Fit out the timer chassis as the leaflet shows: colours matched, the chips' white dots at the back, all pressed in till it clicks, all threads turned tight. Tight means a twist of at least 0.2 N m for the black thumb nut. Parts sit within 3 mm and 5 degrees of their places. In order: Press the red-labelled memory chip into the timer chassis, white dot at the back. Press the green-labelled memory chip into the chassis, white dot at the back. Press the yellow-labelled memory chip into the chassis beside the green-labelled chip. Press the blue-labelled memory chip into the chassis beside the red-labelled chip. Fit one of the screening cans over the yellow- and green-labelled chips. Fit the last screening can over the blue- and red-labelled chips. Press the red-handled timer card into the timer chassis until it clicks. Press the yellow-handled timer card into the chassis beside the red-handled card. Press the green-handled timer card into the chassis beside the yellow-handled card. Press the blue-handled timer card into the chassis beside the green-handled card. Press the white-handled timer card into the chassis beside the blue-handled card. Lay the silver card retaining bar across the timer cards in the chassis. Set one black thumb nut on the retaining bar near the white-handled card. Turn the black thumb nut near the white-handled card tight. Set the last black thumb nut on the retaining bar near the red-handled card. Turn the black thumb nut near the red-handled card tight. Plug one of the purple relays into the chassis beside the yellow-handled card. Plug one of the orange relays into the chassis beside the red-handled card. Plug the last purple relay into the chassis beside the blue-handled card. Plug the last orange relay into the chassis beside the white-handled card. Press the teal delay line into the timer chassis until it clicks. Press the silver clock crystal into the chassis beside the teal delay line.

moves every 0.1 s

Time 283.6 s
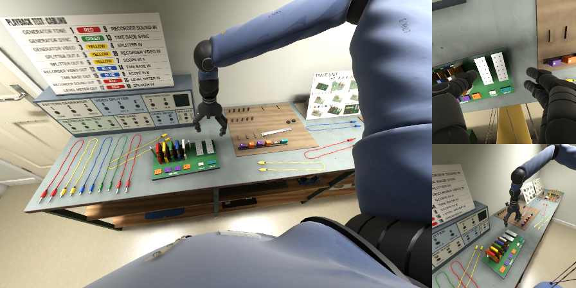C552 R497639380500600500599500485095t500435676i515553678m485553678e596513369 E493552

R562510518500522500500t500510500i500488492m500488492e559512482
R561510517500522500500t500510500i500487485m500487485e557513480
R562510517500522500500t500510500i500488486m500488486e555514478
R561510517501521499500t500511495i500489491m500489491e550514478
R562510518501522499500t500512489i500490496m500490496e548514476
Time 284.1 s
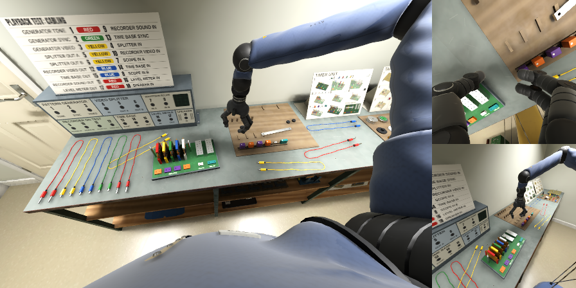C552 R529645390499600500585500447058t500451675i515532661m485532661e625519358 E493552

R561510517500522499500t500512485e546514475
R561510518500522499500t500512487i500495499m500495499e542514475
R560510517501521499500t500509493i500497500m500497500e538514475
R560510517501521499500t500507497e535513475
R561510517500521499500t500505499
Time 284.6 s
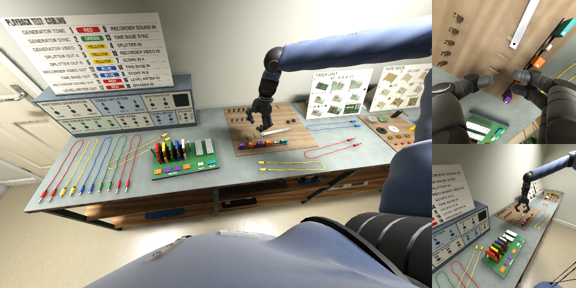C552 R562651399500600500558500418033t500469659i515524660m485524660e647526345 E493552

R560510517500521499500t500505500
R556511516501519499500
R552513515501516499500e522512481
R544515512501511499500e514509487
R535516510501506499500
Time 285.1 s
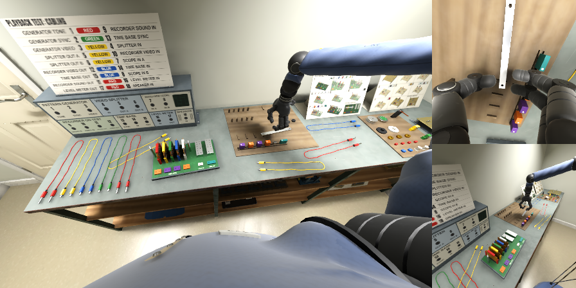C552 R588658407500600499532500405027t500474658i515524660m485524660e659532334 E493552

R525517507501503499500
R516517504
R508515502
R503512500
R500507499500500500500
